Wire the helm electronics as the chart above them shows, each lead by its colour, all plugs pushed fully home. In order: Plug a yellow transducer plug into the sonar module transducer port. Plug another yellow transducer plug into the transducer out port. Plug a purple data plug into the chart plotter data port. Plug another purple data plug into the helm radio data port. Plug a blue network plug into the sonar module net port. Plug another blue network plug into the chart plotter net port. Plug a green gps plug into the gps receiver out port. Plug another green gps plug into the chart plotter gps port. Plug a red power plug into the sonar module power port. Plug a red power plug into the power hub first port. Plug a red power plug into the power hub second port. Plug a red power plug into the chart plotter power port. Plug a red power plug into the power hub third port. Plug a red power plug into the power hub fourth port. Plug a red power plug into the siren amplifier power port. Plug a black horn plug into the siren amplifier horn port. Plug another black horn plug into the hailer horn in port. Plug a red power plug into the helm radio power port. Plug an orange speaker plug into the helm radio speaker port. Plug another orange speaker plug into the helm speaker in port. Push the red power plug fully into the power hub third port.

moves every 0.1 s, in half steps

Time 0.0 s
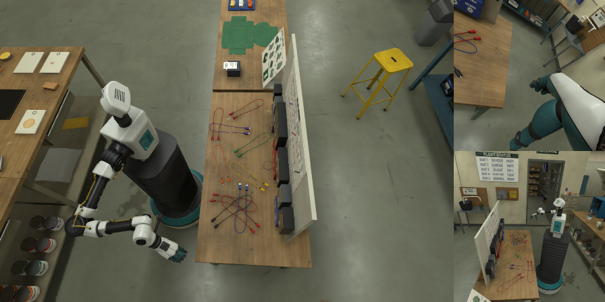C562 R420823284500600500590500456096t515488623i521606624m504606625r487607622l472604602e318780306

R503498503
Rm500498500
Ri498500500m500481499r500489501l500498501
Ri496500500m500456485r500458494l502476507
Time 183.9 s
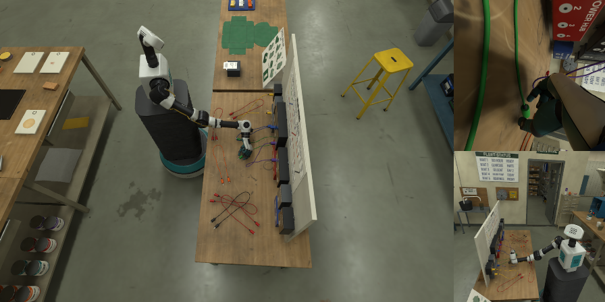C562 R510887442444564447569499427019t515523625i515571625m507543574r490540566l479539560e442845496

R496496501
hold
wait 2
Rt500506500i500497501
hold
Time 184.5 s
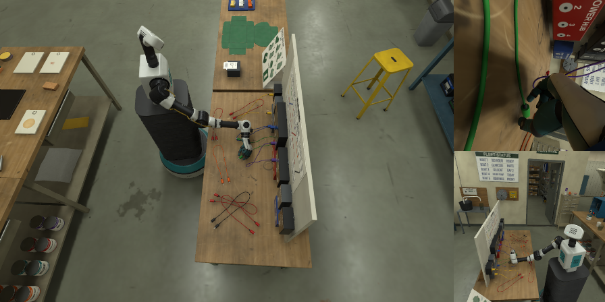C562 R510887442444564447569499427019t515523625i515571625m507543574r490540566l479539560e441845496

Ri500496500
Rt500505500i500494500
Rt500505500i500494500
Rt500505500i500495500
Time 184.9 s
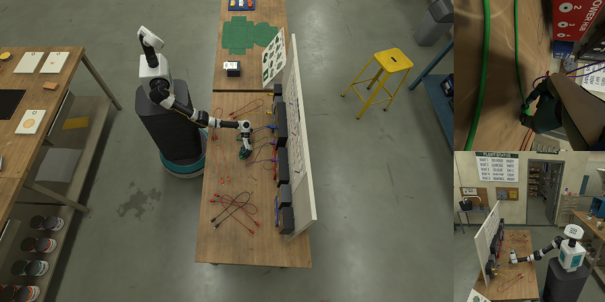C562 R510887442444564447569499427007t515531625i515565626m507543574r490540566l479539560e442845496

Rt500505500i500494500
Ri500494500
Rt501508497i501492497
Rt503521491i504479491m500500497r500500498l500500498
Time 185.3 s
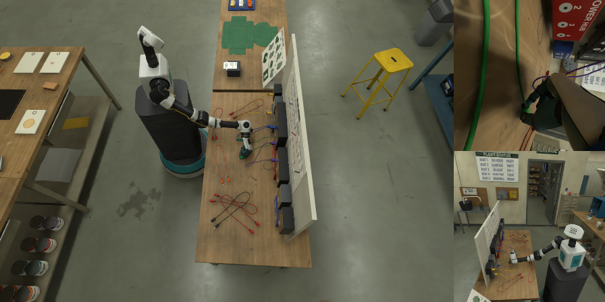C562 R510887442444564447569499427004t515533625i515561626m507543574r490540566l479539560e442845496

Rt504533484i506469484r500500497l501500497
Rt505535482i507467482m500500497
Rm500500497r500500497l501501497
Rm500500497r500500497
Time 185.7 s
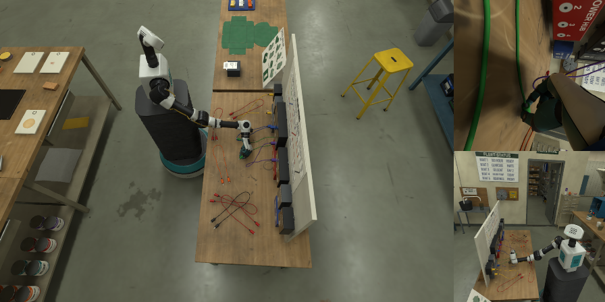C562 R510887442444564447568499427001t515536624i516560625m507544571r490540563l479539557e442845496

Rm500500497l500500498
Rt504534483m500500497r500500497l500500498
hold
Rm500500497r500501497l500501498
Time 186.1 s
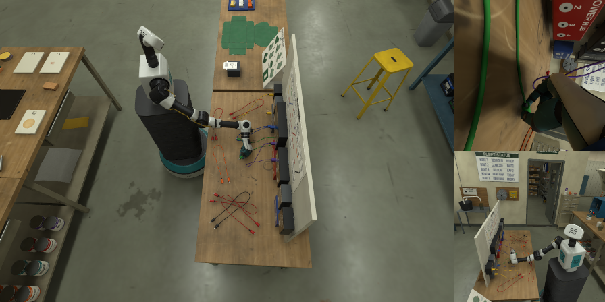C562 R510887442444564447569499427001t515536624i516560625m507544567r490540559l479540554e441845496

R497488503
R497472503m500500497l500501498
R499452498500498500500m500501498r499501499
R501432492499494498500
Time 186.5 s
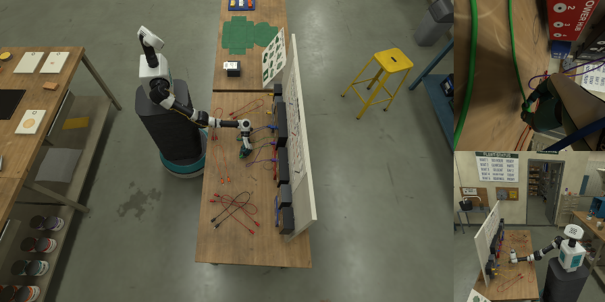C562 R510884442444564447569499427001t515536624i516560625m507544564r490541557l479541552e441846496

R505410483496488498500
R511390476493480495500r500501499l500501499
R521378468492474496500
R527376466493470498500
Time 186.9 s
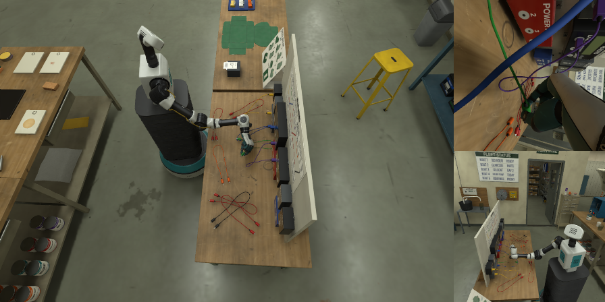C562 R513863437453563438577495437002t515536624i516560625m507545563r490542556l478542551e439847491

R532376464492466499500
R532376467490464500500
R531374468488464502500
R527374470490464503500
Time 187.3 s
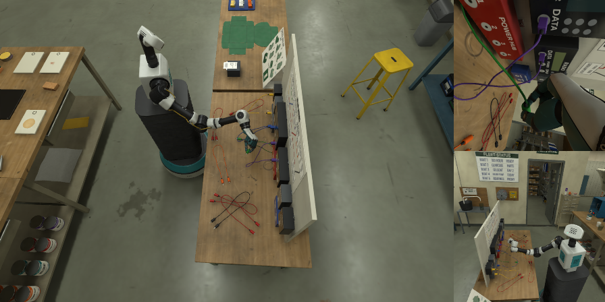C562 R520839429469559425590492457002t515536624i516560625m507545563r490543556l478542551e442842485

R523372474490464503500
R517370476488464502500
R513368482487464500500
R509368485487464500500
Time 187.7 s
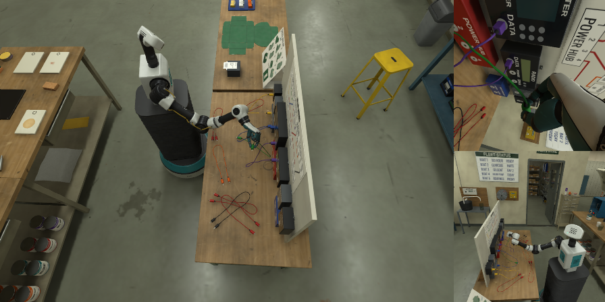C562 R525813423488552416598492481002t515536624i516560625m507545563r490543556l478542551e446835478

R505366491486464501500
R501366494484464503500
R497366497484464500500
R496364498483464498500
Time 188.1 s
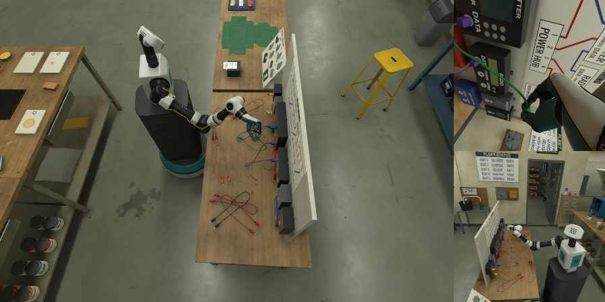C562 R527787422510543410599492507002t515536624i516560625m507545563r490543556l478542551e450825473

R496366498483464498500
R496366498483464498500
R495370497482464497500
R495380497482466497500
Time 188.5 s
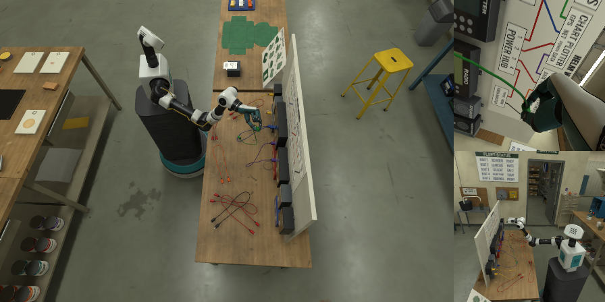C562 R528760421532532411595494532002t515536624i516560625m507545563r490543556l478542551e454811468

R496390498483470495500
R496396498485472494500
R496400498485472494500
R496402498485470494500
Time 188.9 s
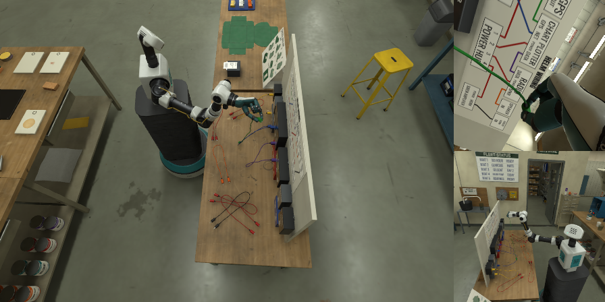C562 R528742420548523416587495549002t515536624i516560625m507545563r490543556l478542551e456797466

R494402499484470493500t506533483m500500499r500501500
R493402498484470490500
R495402497484472490500
R495402497483472488500
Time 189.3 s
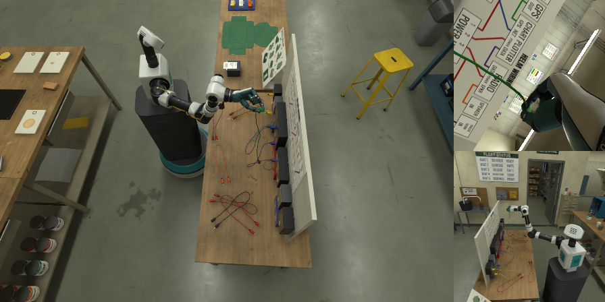C562 R529720419567510427574498567002t515536624i516560625m507545562r490543556l478542551e456783464

R496402498484470487500
R494404499485470484500
R493416498486474486500
R494436499488482489500
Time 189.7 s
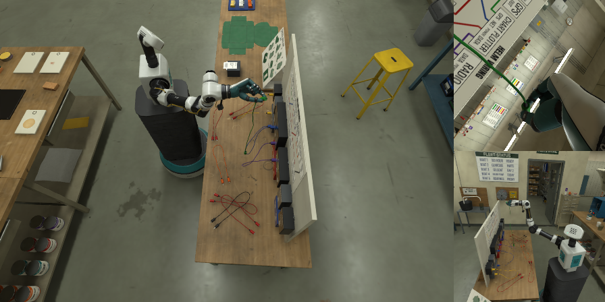C562 R529704419579497439561499579002t515536624i516560625m507545562r490543556l478542551e453766463

R496460501492488493500
R497480505
R497494505499498498500
hold
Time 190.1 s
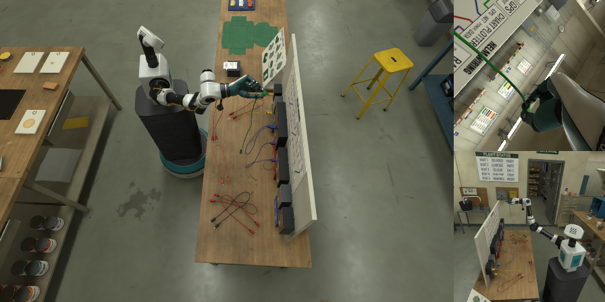C562 R529697419583491446555501584002t515536624i516560625m507545562r490543556l478542551e451761464

hold
R496496501
hold
hold
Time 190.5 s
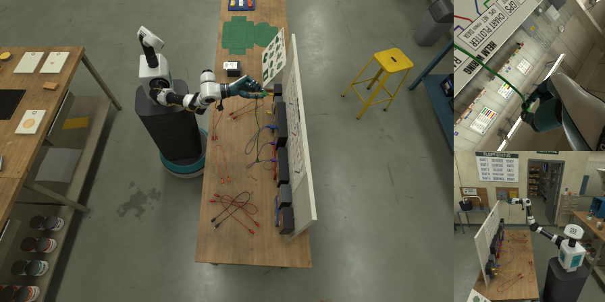C562 R529697419583491446555500584002t515536624i516560625m507545562r490543556l478542551e451761463

hold
hold
hold
hold
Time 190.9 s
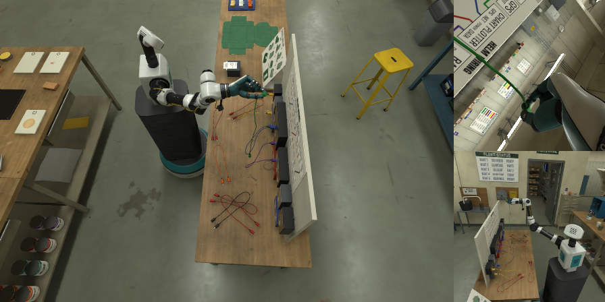C562 R529697419583491446555500584002t515536624i516560625m507545562r490543556l478542551e451761463

hold
hold
hold
hold
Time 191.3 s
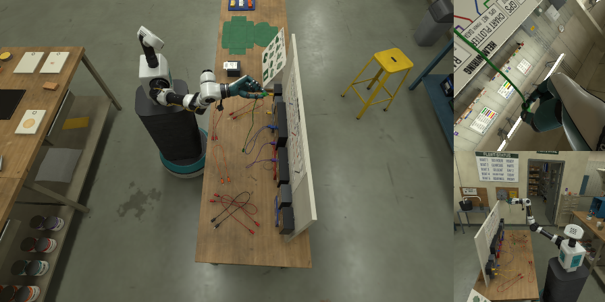C562 R529697419583491445555500584002t515536624i516560625m507545562r490543556l478542551e451761463

hold
hold
hold
hold
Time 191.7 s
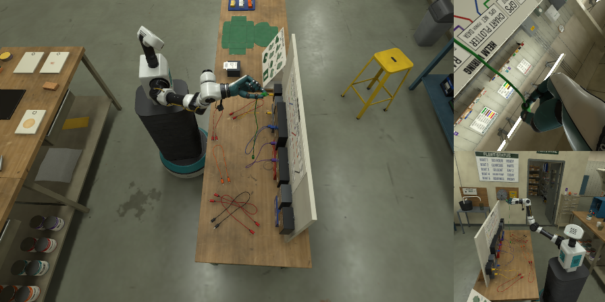C562 R529697419583491445555500584002t515536624i516560625m507545562r490543556l478542551e451761463

hold
hold
hold
hold
